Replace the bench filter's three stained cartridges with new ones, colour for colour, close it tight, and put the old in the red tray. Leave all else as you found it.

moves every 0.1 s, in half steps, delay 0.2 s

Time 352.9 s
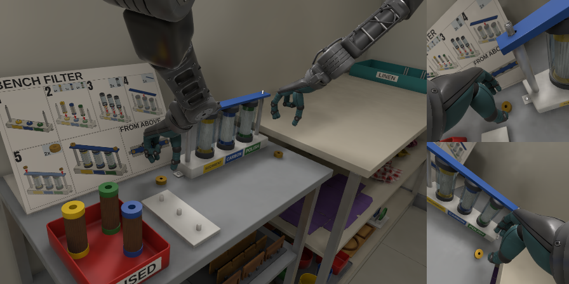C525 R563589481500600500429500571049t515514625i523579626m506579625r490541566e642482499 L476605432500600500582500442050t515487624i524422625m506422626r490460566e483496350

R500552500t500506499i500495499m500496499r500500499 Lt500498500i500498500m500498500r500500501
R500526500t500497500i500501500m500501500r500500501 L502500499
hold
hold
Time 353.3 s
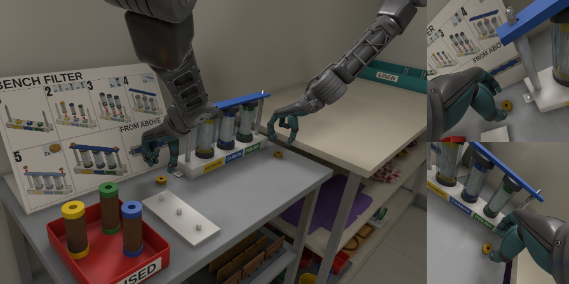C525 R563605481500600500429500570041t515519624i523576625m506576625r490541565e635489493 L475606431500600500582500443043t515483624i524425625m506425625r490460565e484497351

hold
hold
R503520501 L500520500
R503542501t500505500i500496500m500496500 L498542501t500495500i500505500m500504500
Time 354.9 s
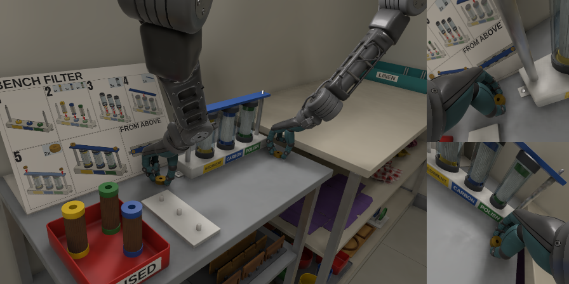C525 R563617481500600500429500570025t515527625i523567626m506567625r490540566e628495488 L475616431500600500582500443025t515473625i524433626m506433625r490460566e487500358

Rt501514496i499494498m500494498 Lm500506498r500500497
R498498501t501512497r500500497 L500498500t502486496i499509498m500508498r500500497
R498490501t501512497i499493499r500500497 L500490500r500500497
R500480500m500494498 L500480500t501489497i499507498m500506498r500500497
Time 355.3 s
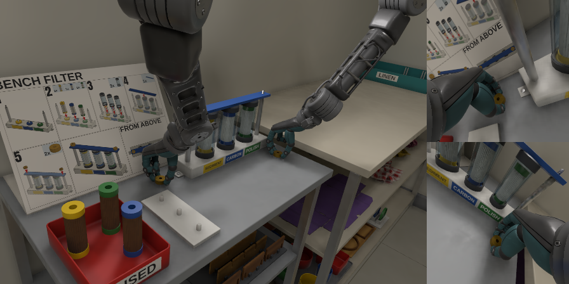C525 R563617481500600500429500570022t515529623i523567625m506566624r490540563e628495488 L475616431500600500582500443022t515471624i524433625m506433625r490460563e487500358

R502468499t501512497i499492498r500500497 L498470501t501491498i499506499m500504499r500499497
R500462500t501513497e522482520 L498462501r500499497
R501462502i499492498m500494498r500501497e520482520 L500462500t501488497i499506498m500505498
R498468501e516486515 L502468499t501487497i499507498m500506498r500499498
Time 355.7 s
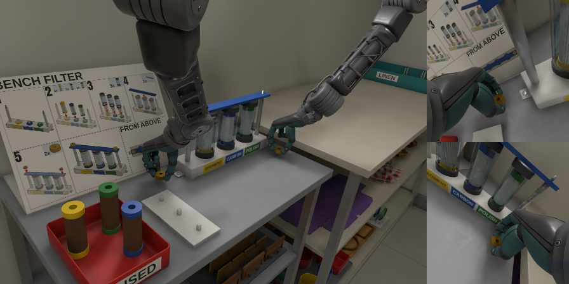C525 R563612481500600500429500570021t515529624i523566625m506565624r490540560e631493489 L475612431500600500582500443022t515471624i524434626m506434625r490459559e486499355

R502480499 L500480500t501486496i499508498
Rr500501498 Lt501485496m499506498r500499499
Lr500499499
Lt502486496
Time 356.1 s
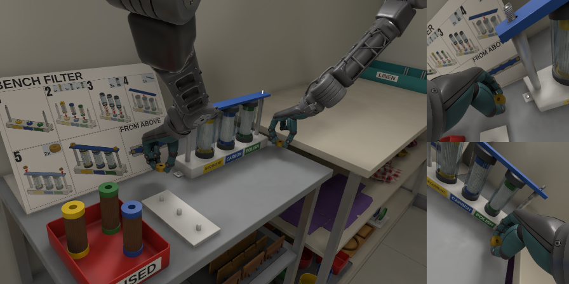C525 R563607482500600500429500570021t515529624i524566625m506565624r490541557e634490492 L475606431500600500582500443022t515471624i524434625m506434625r490458556e485497351

hold
R498490501500496500500 L501490502500496500500t502487497
R497470503500488500500 L503474503500486500500
R496446506500476500500 L506454504500476500500t501488497i499507498m500505498e505494485
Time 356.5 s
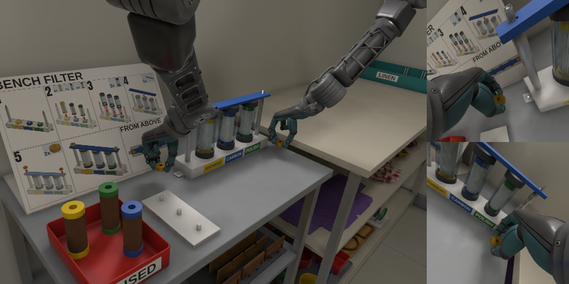C525 R563607482500600500429500570021t515529624i524566625m506565624r490542556e634490492 L475606431500600500582500443022t516471624i524434626m506434625r490457556e484497351

R495426510500466500500 L506436506500468500500
R491414512500460500500 L505426509500464500500t501489497i499506498m500504498
R489410512500460500500 L507424508500462500500t501490497
R491410512500460500500 L509424507500460500500
